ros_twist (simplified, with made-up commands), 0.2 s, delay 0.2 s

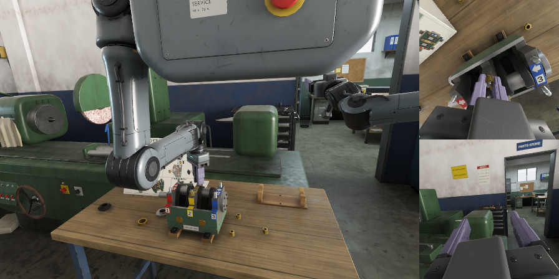R 535 -207 1333, 97 16 19, 14 -98 10, 80. L 351 237 972, 0 1 -100, -66 -75 0, 16. Base. Camera -401 -48 1370, 92 28 -28, 28 -96 -5

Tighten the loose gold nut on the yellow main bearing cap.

right_twist: {linear: {x: 0.000, y: 0.000, z: 0.000}, angular: {x: 0.00, y: 0.00, z: 0.00}}
right_gripper: {position: 0.080}
left_twist: {linear: {x: -0.001, y: -0.002, z: -0.001}, angular: {x: -0.01, y: 0.02, z: -2.19}}
left_gripper: {position: 0.000}
cmd_vel: {linear: {x: 0.000, y: 0.000}, angular: {z: 0.00}}
